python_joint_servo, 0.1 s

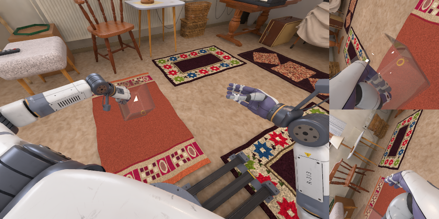R joints 23 28 -12 126 -123 61 -87, 523 -68 628, 10 99 -9, 94 -12 -31, 96, tips 15 -12 123, 21 106 124, 4 106 125, -13 107 122, -28 104 102. L joints 3 76 -13 111 64 -53 -28, 486 443 400, 16 41 -90, -70 69 19, 0, tips 15 -38 124, 21 -51 126, 5 -49 125, -12 -48 122, -27 -49 109. Torso joints 217. Head 22 50. Camera 121 29 924, 59 24 -77, 38 -93 0
right.servo_j([0.399, 0.486, -0.212, 2.201, -2.140, 1.072, -1.513])
right.gripper.move(0.096)
right.move_thumb(0.015, -0.012, 0.123)
right.move_index(0.021, 0.106, 0.124)
right.move_middle(0.004, 0.106, 0.125)
right.move_ring(-0.013, 0.107, 0.122)
right.move_little(-0.028, 0.104, 0.102)
left.servo_j([0.046, 1.334, -0.235, 1.936, 1.109, -0.920, -0.482])
left.gripper.move(0.000)
left.move_thumb(0.015, -0.038, 0.124)
left.move_index(0.021, -0.051, 0.126)
left.move_middle(0.005, -0.049, 0.125)
left.move_ring(-0.012, -0.048, 0.122)
left.move_little(-0.027, -0.049, 0.109)
torso.move(0.217)
head.move(0.387, 0.874)

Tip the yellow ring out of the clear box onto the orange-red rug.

left.servo_j([0.052, 1.349, -0.284, 1.823, 1.132, -0.888, -0.713])
left.move_thumb(0.013, -0.068, 0.110)
left.move_index(0.019, -0.031, 0.116)
left.move_middle(0.005, -0.040, 0.120)
left.move_ring(-0.012, -0.043, 0.120)
left.move_little(-0.027, -0.048, 0.108)
